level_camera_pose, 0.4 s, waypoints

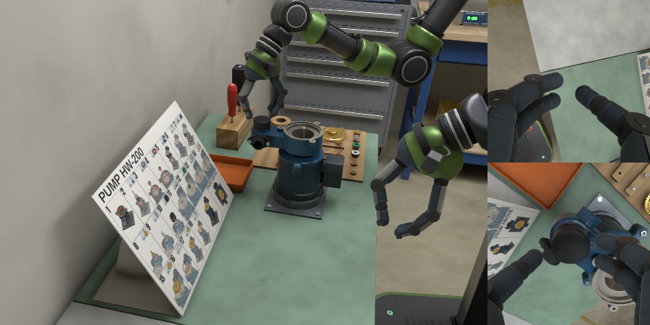R 52 504 1080, 1 100 0, 86 -1 50, 52, tips 0 -35 146, 12 35 146, -12 33 146. L 234 447 569, -36 91 -23, -83 -20 51, 13, tips 0 15 145, 12 -14 147, -12 -15 147. Base. Camera 740, 1 52 85, 100 -2 0
R513626520501600500586499550052t500500500i500500500m500500500 L558612392464591477417480551013t500500500i500500500m500500500 B500500500

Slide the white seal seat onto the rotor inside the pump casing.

R513626520501600501585499552051i500499500 L558612392464591477417480551012t500499499
